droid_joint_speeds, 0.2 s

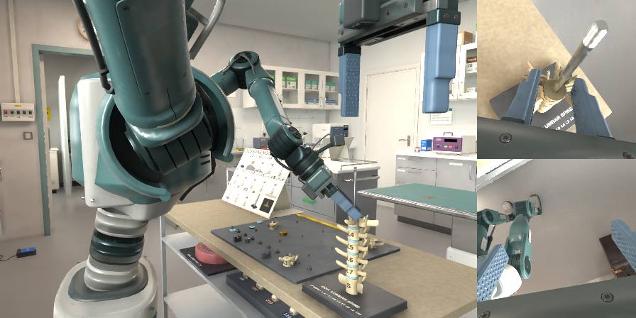R joints 28 121 3 118 -49 104 -155, 257 -384 1255, 0 0 -100, 0 -100 0, 110. L joints 123 1 -126 114 -130 43 108, 448 -89 1049, 60 -38 -71, -53 -85 0, 34. Torso joints 452. Base. Camera -1 -672 1233, 31 95 -10, 95 -31 -1

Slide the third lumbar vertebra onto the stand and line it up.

[0.00, 0.00, 0.00, 0.00, 0.00, 0.00, 0.00, 0.00, 0.10, 0.09, 0.02, 0.05, 0.08, -0.14, -0.17, 0.69, 0.000, 0.000, 0.000, 0.00]
